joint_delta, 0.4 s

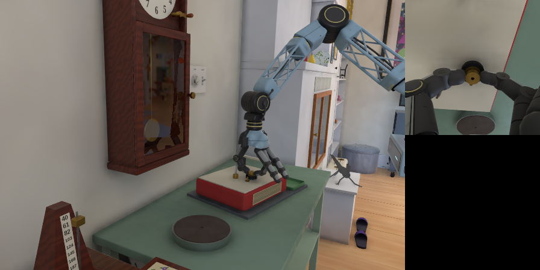R joints 16 46 46 110 133 -45 71, 648 200 850, -1 1 -100, -97 25 1, 21, tips 0 -23 158, 30 124 157, 0 21 161, -30 124 157. Torso joints 471. Camera 333 1314 1220, 42 -89 -19, -90 -43 2

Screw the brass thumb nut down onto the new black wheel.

R483489476499522511588483t500503497i500492507m500491495r500491507
